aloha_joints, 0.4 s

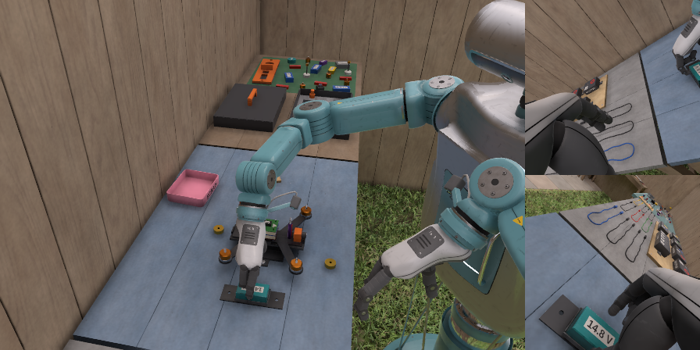R joints 83 28 -78 80 84 -55 -17, 588 -60 45, 0 0 -100, 44 90 0, 30, tips 15 16 124, 15 78 126, 7 44 74. L joints 92 50 -55 140 69 -108 78, 425 187 227, 0 0 -100, -100 0 0, 96, tips 15 12 123, 21 -106 124, 4 -106 125. Torso joints 229. Base. Camera 737 564 744, -22 -80 -55, -97 25 1
[1.611, 0.879, -0.966, 2.449, 1.204, -1.891, 1.358, 1.00, 0.015, 0.012, 0.123, 0.021, -0.106, 0.124, 0.004, -0.106, 0.125, 1.456, 0.491, -1.367, 1.405, 1.459, -0.952, -0.288, 0.31, 0.015, 0.016, 0.124, 0.015, 0.078, 0.126, 0.007, 0.044, 0.074, 0.229, 0.000, 0.000, 0.000]

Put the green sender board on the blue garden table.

[1.611, 0.879, -0.966, 2.449, 1.204, -1.892, 1.358, 1.00, 0.015, 0.012, 0.123, 0.021, -0.106, 0.124, 0.004, -0.106, 0.125, 1.512, 0.669, -1.333, 1.596, 1.529, -1.020, -0.249, 0.32, 0.015, 0.015, 0.124, 0.015, 0.078, 0.126, 0.007, 0.044, 0.074, 0.229, 0.000, 0.000, 0.000]
